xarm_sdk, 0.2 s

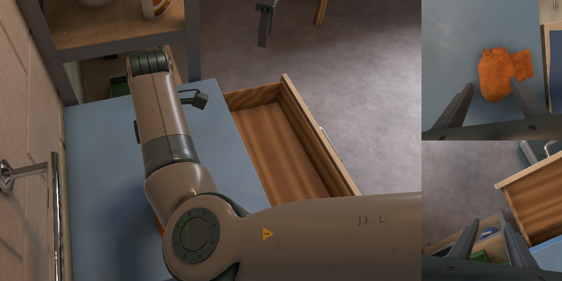R 555 -442 950, 0 0 -100, -1 100 0, 50. L 629 96 931, -14 22 -96, -52 81 26, 74. Base. Camera 405 458 1604, 20 -58 -79, -94 -33 0
right.set_servo_cartesian([554.9, -441.8, 950.2, 180.0, -0.1, -179.2])
right.set_gripper_position(333)
left.set_servo_cartesian([628.6, 95.6, 931.2, 164.8, 0.4, -147.2])
left.set_gripper_position(494)
base.move(0.0, 0.0, 0.0)

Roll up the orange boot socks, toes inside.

right.set_servo_cartesian([554.7, -440.9, 951.4, 180.0, 0.0, -179.2])
left.set_servo_cartesian([618.5, 100.7, 895.7, 164.9, 0.2, -146.0])
base.move(0.1, -0.1, 0.0)
